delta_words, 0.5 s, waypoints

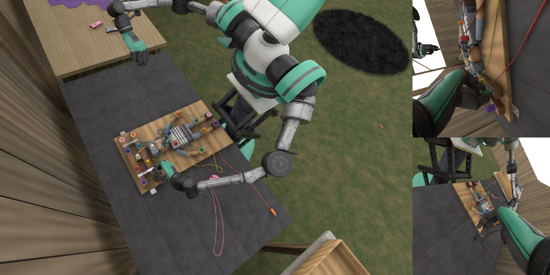R -233 704 749, -11 98 -17, 83 0 -56, 11, tips 22 31 124, 21 63 126, 5 50 120, -9 33 67, -20 34 60. L -124 877 264, -81 58 -8, 5 -6 -100, 2, tips 21 -35 125, 20 -61 127, 5 -44 116, -9 -33 67, -20 -34 60. Base. Camera 928, 11 88 46, 99 -12 0

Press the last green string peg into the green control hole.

R near 1 open 1t500500500m500500500r500500500l501500500 L right 2 down 3 near 2 tipaway 4 cw 1 tipright 8 close 2t501499499i500508497m499494504r500500501l501500500 B500500500
